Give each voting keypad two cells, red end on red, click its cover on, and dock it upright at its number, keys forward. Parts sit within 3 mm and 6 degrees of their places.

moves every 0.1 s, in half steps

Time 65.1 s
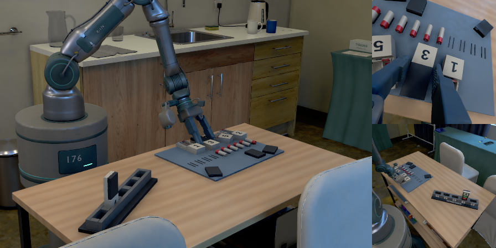C519 R518668690542580457428500430053e457527710

R508496494483498478500
R504496495487500482500
R503496498490500487500
hold
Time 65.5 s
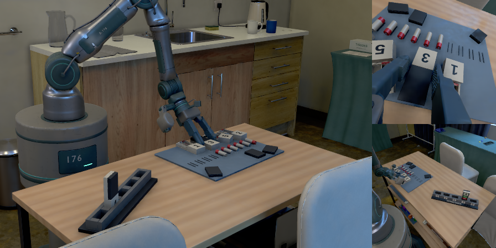C519 R520668689551571451429502430053e459531714

hold
hold
R497498500500500500491
hold
hold
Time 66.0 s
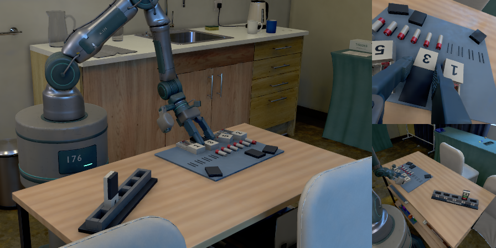C519 R520668689551571451429502430046e460531714

hold
hold
R497498500500500500497
hold
hold
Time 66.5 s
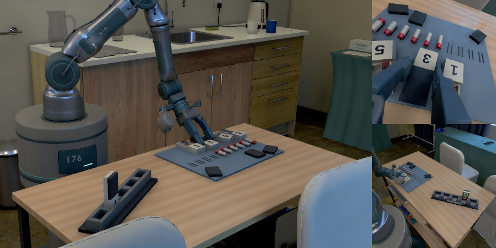C519 R520668689551571451429502430046e460531714

R497486500
R496472498500502497500
R493446490504510489500
R486426478510524480500
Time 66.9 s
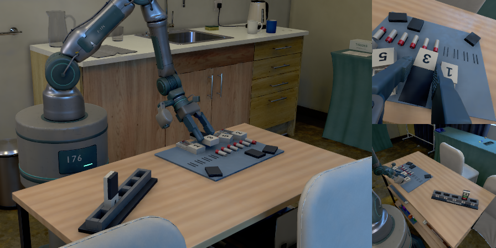C519 R519661688552570450426507433046e456528713

R477414452515544466500
R466418431516562458500
R460438420516572455500
R456460418515574456500
